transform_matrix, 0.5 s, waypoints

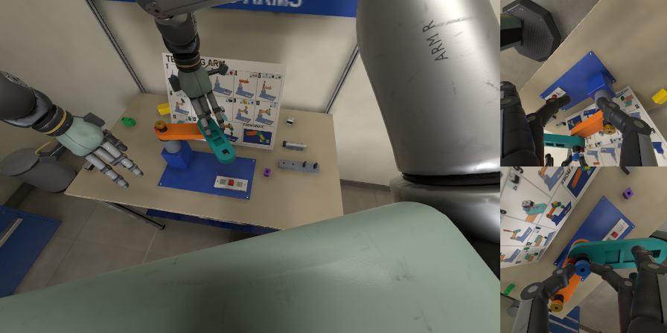R 561 35 1094, -1 0 -100, -94 -34 1, 19, tips 0 -21 144, 23 78 145, 0 16 146, -23 80 145. L 473 271 1072, 10 -26 -96, 93 38 0, 40, tips 0 30 145, 23 -100 131, 0 -28 147, -23 -100 131. Base. Camera 121 -12 1482, 49 -11 -86, -22 -98 0
right matrix: 0.344 -0.939 -0.014 0.561 -0.939 -0.344 -0.004 0.035 -0.001 0.015 -1.000 1.094; gripper: 0.019; thumb: 0.000 -0.021 0.144; index: 0.023 0.078 0.145; middle: 0.000 0.016 0.146; ring: -0.023 0.080 0.145
left matrix: -0.361 0.927 0.104 0.473 0.890 0.376 -0.259 0.271 -0.279 -0.002 -0.960 1.072; gripper: 0.040; thumb: 0.000 0.030 0.145; index: 0.023 -0.100 0.131; middle: 0.000 -0.028 0.147; ring: -0.023 -0.100 0.131
base: 0.000 0.000 0.000

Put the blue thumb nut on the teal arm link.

right matrix: 0.344 -0.939 -0.013 0.562 -0.939 -0.344 -0.003 0.033 -0.002 0.013 -1.000 1.093; gripper: 0.016; thumb: 0.000 -0.022 0.144; middle: 0.000 0.017 0.146
left matrix: -0.361 0.927 0.104 0.473 0.890 0.376 -0.259 0.271 -0.279 -0.001 -0.960 1.072; gripper: 0.038; thumb: 0.000 0.029 0.145; index: 0.023 -0.103 0.128; middle: 0.000 -0.027 0.147; ring: -0.023 -0.103 0.128
